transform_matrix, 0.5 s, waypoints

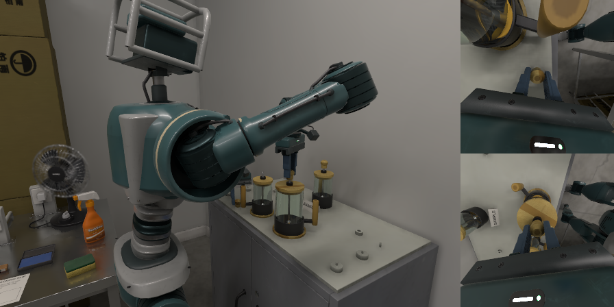R 417 -47 218, 0 0 -100, -93 -37 0, 26. L 366 208 36, -4 -11 -99, -95 33 0, 26. Base. Camera -146 -695 487, 46 86 -23, 88 -48 -2
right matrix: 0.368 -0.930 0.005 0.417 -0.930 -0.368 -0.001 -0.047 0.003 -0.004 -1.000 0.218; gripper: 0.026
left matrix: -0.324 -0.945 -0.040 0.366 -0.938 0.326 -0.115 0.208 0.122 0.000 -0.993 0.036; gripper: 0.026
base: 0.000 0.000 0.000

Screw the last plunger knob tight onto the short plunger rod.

right matrix: 0.364 -0.931 0.001 0.417 -0.931 -0.364 0.001 -0.047 -0.001 -0.002 -1.000 0.217; gripper: 0.037
left matrix: -0.323 -0.946 -0.041 0.366 -0.938 0.326 -0.115 0.208 0.122 0.001 -0.992 0.035; gripper: 0.000
